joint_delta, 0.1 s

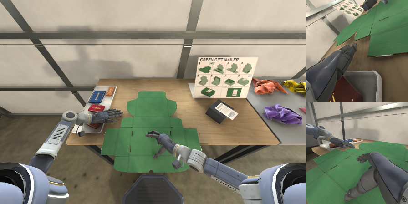R joints 92 45 -146 113 19 -4 47, 314 9 804, 1 72 -69, 88 33 35, 96, tips 16 -12 123, 24 106 124, 6 106 125, -10 41 66, -22 39 60. L joints 75 46 -81 66 102 -67 -86, 485 296 745, 14 -26 -96, -47 83 -29, 30, tips 55 -104 75, 27 -144 97, 5 -153 102, -18 -145 97, -40 -123 85. Torso joints 542. Base. Head 0 49. Camera 110 1 1401, 66 0 -75, 0 -100 0

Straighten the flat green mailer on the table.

R500500500499500502500500t498500500i500500500m500501500r500500500l500500500 L467499511482507502489499i500500500m500500501r500500500l500499500 E500500
